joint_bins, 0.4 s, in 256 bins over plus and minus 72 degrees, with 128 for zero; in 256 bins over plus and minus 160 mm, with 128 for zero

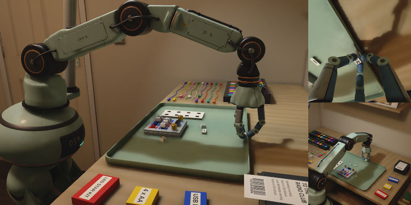R joints -2 56 48 0 67 60, 659 27 36, 0 0 -100, 53 -85 0, 13, tips 0 -15 146, 11 6 145, -13 9 146. Torso joints 258. Base. Camera 644 -768 352, -32 91 -27, 95 32 -4

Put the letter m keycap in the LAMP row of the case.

128 123 134 128 127 128 0 128 127 129 130 129 129 126 128 129 128 128 128 128
